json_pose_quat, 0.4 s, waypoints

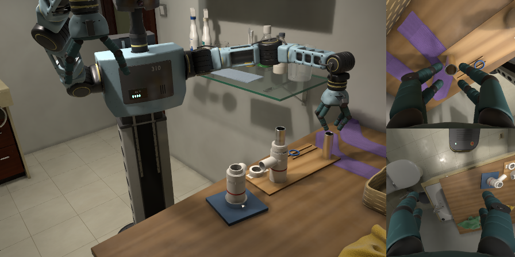R 504 -198 467, 0 0 -100, 0 100 0, 112, tips 19 -66 131, 19 66 131, -19 66 131, -19 -66 131. L 470 560 149, 0 -1 -100, -41 -91 1, 28, tips 19 22 131, 19 -22 131, -19 -22 131, -19 22 131. Base. Camera 1313 -256 680, -85 30 -43, 36 93 -6
{"right": {"position": [0.504, -0.198, 0.467], "rotation": [0.001, 0.000, -1.000, 0.000], "gripper": 0.112, "thumb": [0.019, -0.066, 0.131], "index": [0.019, 0.066, 0.131], "middle": [-0.019, 0.066, 0.131], "ring": [-0.019, -0.066, 0.131]}, "left": {"position": [0.470, 0.560, 0.149], "rotation": [0.004, 0.978, -0.211, 0.002], "gripper": 0.028, "thumb": [0.019, 0.022, 0.131], "index": [0.019, -0.022, 0.131], "middle": [-0.019, -0.022, 0.131], "ring": [-0.019, 0.022, 0.131]}, "base": [0.000, 0.000, 0.000]}

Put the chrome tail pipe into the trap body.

{"left": {"position": [0.465, 0.561, 0.083], "rotation": [-0.002, 0.979, -0.204, 0.000], "gripper": 0.029, "thumb": [0.019, 0.023, 0.131], "index": [0.019, -0.023, 0.131]}}
